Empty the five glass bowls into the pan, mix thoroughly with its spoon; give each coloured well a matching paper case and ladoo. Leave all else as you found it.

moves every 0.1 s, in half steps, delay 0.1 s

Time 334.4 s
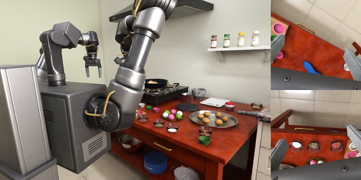C512 R494544457500600500414500552110e518462393 L423541557500600500414500552110e381478510

hold
E499509
E496529
E494548
E494552
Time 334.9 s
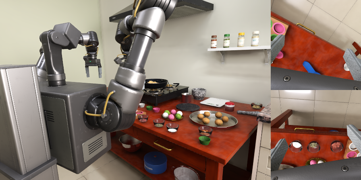C512 R494544457500600500415500552110e518462393 L423541557500600500414500552110e381478510

E496537
hold
hold
hold
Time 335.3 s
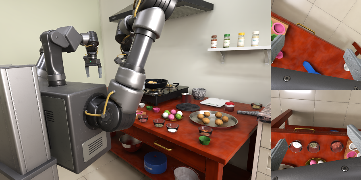C512 R494544457500600500415500552110e518462393 L423541557500600500414500552110e381478510

hold
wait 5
Re505492504 Le492494507
Re507488508 Le487490510
R500502500e508484509 L500502500e487488513
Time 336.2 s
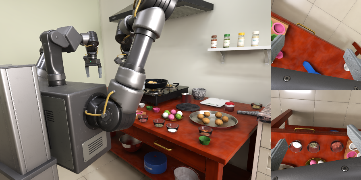C512 R494544457500600500415500552110e519460394 L423541557500600500414500552110e380477511

Re508486509 Le487490513
Re510482513 Le485488514
Re511480514 Le485486514
Re511476514 Le486484515
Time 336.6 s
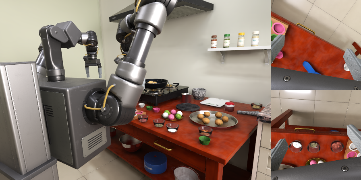C512 R494544458500600500415500552110e520457397 L423541557500600500414500552110e377474514

Re510476517 Le484482516
Re511474519 Le485480518
Re511472522 Le485480518
Re510470524 Le485480521
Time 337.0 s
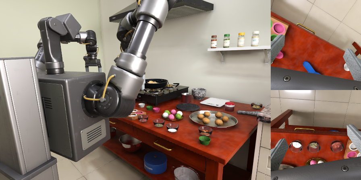C512 R494544457500600500415500552110e523451401 L423541557500600500414500551110e374470517

Re511470526 Le486480520
Re509470527 Le488480519
Re509472527 Le490478518
Re510472529 Le490480518
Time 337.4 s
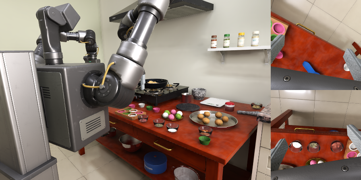C512 R494544458500600500415500552110e525445406 L423541557500600500414500552110e372466521

Re509472530 Le491480517
Re507472531 Le493480516
Re507474531 Le494480518
Re508474533 Le493480516
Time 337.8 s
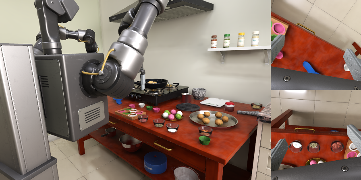C512 R494544458500600500415500552110e526439413 L423541557500600500414500551110e370461525

Re506476534 Le496480516
Re506476534 Le498480515
Re506478534 Le498480515
Re506480534 Le498480513
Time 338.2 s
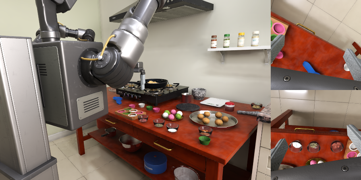C512 R494544457500600500415500552110e528434420 L423541557500600500414500552110e370457528

Re503480533 Le498480513
Re503480533 Le498480513
Re503482533 Le501482513
Re503484533 Le501480513
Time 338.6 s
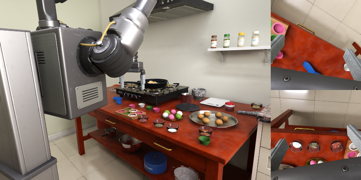C512 R494544457500600500415500552110e528430427 L423542557500600500414500552110e370453531

Re503486533 Le503482512
Re503488528 L500498500e502482511
R500498500e503490524 Le501486509
Re503492517 Le500490507
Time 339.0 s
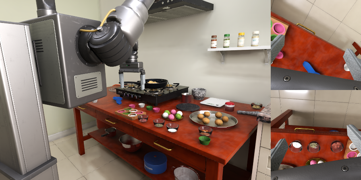C512 R494544458500600500415500552110e529428433 L423541557500600500414500552110e370450533

Re502494515 Le501492506
hold
Re501496509 Le501492502
R499498498
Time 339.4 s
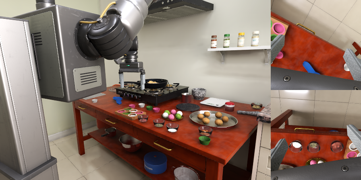C512 R494544458500600500415500552110e529427436 L423542557500600500414500552110e370448534

hold
hold
hold
hold
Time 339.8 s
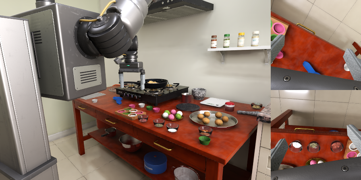C512 R494544457500600500415500552110e529427436 L423541557500600500414500552110e370448534

B503500495
B510500485
B519500472
R507502503 L509502504 B528499460
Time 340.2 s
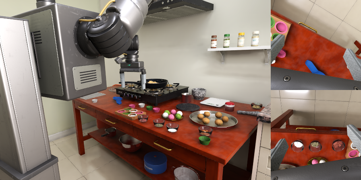C512 R498543457500600500417500556110e533427435 L431541560501600500417500555110e378448539

B535498449
B541498442
R504500499 B546497435
R503500497 L502498499 B549497430
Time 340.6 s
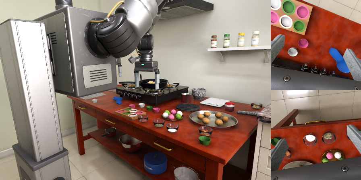C512 R518544457500600500428500569110e548427428 L471542569500600500427500569110e414448558

B551496426
B552496425
L503498497 B552496425
B549497431
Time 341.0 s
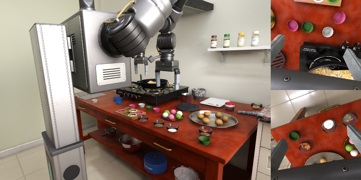C512 R543544450500600500446500584110e565427415 L523541571500600500445500584110e465448572

B546497435
B541497441
B535498449
L496498498 B527498462
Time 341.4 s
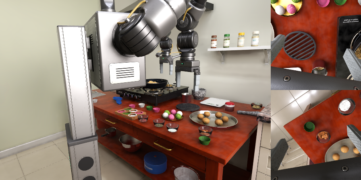C512 R561544441500600500462500593110e576427402 L564541563500600500462500592110e507448575

R496498500 B520499473
L493498502 B511499485
R494496504 L492498504
hold
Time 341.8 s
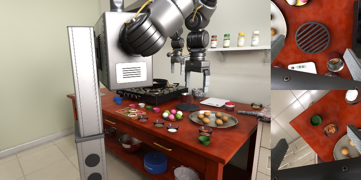C512 R567544438499600500467500594110e580427399 L575542560500600500466500594110e519448575

hold
hold
hold
R503502499
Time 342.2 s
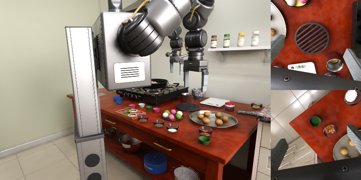C512 R566544438500600500467500594110e579427399 L574541560500600500467500594110e519448575

hold
L496498501
hold
hold
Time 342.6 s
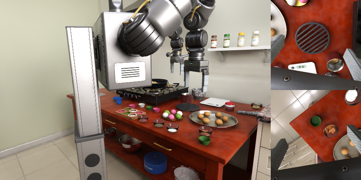C512 R566544438500600500467500594110e579427399 L574541560500600500467500594110e519448575

R500514494497500501500e516520503 L495508490501502504482e506512502 B500500500
R498532487493500502500e533544509 L489516477499506508500e515522499
R497560478487500502500e552580520 L479532457498510516500e530526487
R496582469482500502500e562610528 L471546439498514523500e546524472
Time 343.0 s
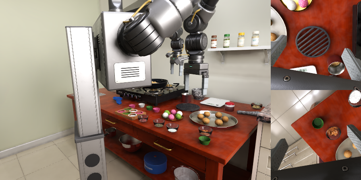C512 R565550435499600495467504594110e586436400 L572545555494600500470499596092e522451575

R492596461483502505500e564630518 L462556427499518527500
R491602459488504509500e558632497 L460558420498520529500
R492594463501508515500e548624453 L458558420498520531500
R490582467512510521500e543618403 L458556420498520531500
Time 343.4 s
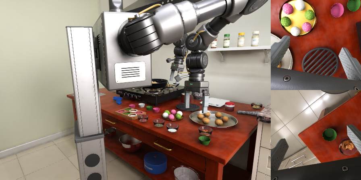C512 R564571428492599488469509595110e598462399 L564557539474596501485495599092e535458565

R491572454520510516500e528620366 L456556419498518531500
R490562437522504504500e511604360 L458556420498518531500
R490546426515496488500e499576400 L458556421498520531500
R492532427506492477500 L457556423498520531500
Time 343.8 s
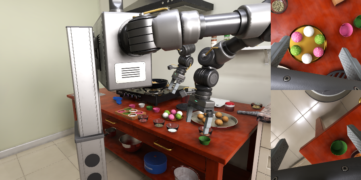C512 R562584415488599501472496596110e601483373 L555569522453588505500495600092e548469550

R493518447500492477500e499544474 L458558426498518529500
R496508469497494484500 L460556427497518527500
R498504487 L461558425498516525500
L463556423498514523500
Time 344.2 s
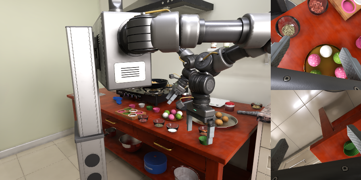C512 R561587407499600500467500595110e601490370 L546581506437577511514498599092e557484530

R501500498501500498500 L465554426498512516500
R500498500 L466550433499508510500
L477538452
L487524470499500502500
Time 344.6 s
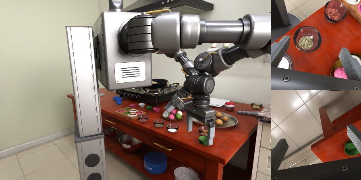C512 R561587407500600500467500595110e601490370 L540591492431571514520500598092e558496516

L495512485
L498504495500500500500
hold
hold
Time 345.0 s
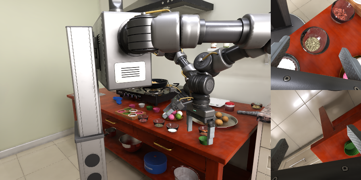C512 R561587407500600500467500595110e601490370 L539593490431571514520500598092e558498514

hold
L494510504
L487522506
L476536507
L470546506e493528508
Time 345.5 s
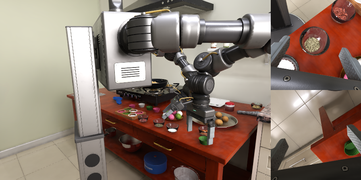C512 R561587407500600500467500595110e601490370 L537596491431571514520500598092e558502516

L468546508e492530510
L472538507
L477528505
L482524504
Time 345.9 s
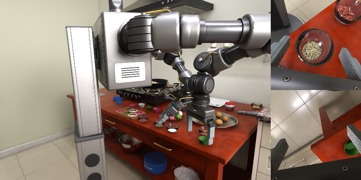C512 R561587407500600500467500595110e601490370 L531604492431571514520500598092e556508517

hold
L497504501
hold
L498500499500500500470
R500500500
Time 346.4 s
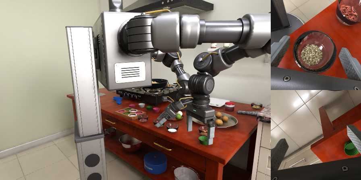C512 R561587407500600500467500595110e601490370 L529607493431571514520500598092e556509518

hold
hold
hold
hold
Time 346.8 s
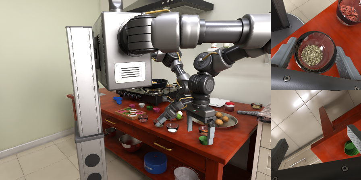C512 R561587407500600500467500595110e601490370 L529607493431571514520500598069e556509518

L500494500
L500484500
L500466500500500500490
L500448500
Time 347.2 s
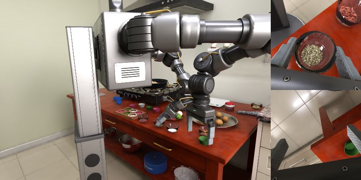C512 R561587407500600500467500595110e601490370 L529605493431571514520500598069e556507519

L499446502
L500458500
L500474500
hold
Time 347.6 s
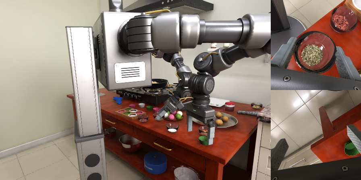C512 R561587407500600500467500595110e601490370 L529595493431571514520500598069e557500522

hold
hold
L500490511499498497500
L506478525499494496500
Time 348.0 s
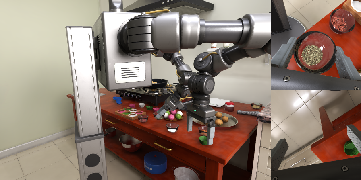C512 R561587407500600500467500595110e601490370 L529594493431571514520500598069e557500524

L514460545499488491500e491450567
L518444564500484489500
L522432576498482487500
L523430580499480485500
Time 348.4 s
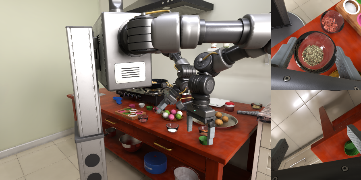C512 R561587407500600500467500595110e601490370 L533585504435576508511499599069e553487541

L523428580499480485500
L523428580501480485500
L523428578501480485500
L525428581501480485500e436428573
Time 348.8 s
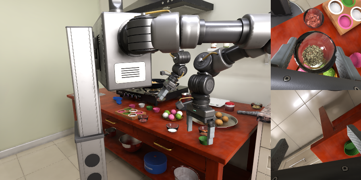C512 R561587407500600500467500595110e601490370 L538570520444583498496499600069e542472561

L524430583499480485500e433434563
L525432585499480485500e427438561
L522442588501480485500e430454554
L522448595501478485500e430462549
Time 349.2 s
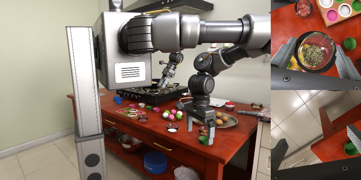C512 R561587407500600500467500595110e601490370 L543555538454588490481501598069e527460574

L520458600500478483500e430472548
L518468604500480483500e434480543
L516480610502480484500e440492538
L514490611501480485500e448500533
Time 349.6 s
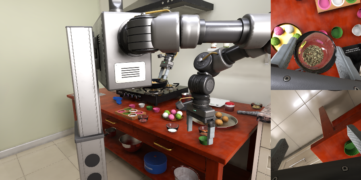C512 R561587407500600500467500595110e601490370 L547547559467593483466505594069e513456584

L513498613501478485500e453506530
L511502612502480484500e458510528
L507506613502480484500e462514525
L501508611502480484500e469516521
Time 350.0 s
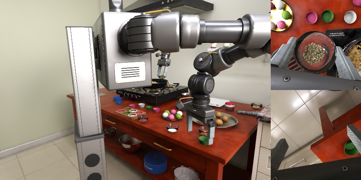C512 R561587407500600500467500595110e601490370 L549547583481596479453510588069e504458589

L497508611501480485500
L494510612502480484500
L491514611502480484500
L485516609502480482500
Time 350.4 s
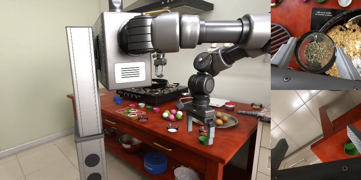C512 R561587407500600500467500595110e601490370 L548548607495597477442516580069e499462593

L483516602504482476500e455540526
L482516587508484471500e431546533
L486514565512488466500e403546536
L490508539516492465500e381540532
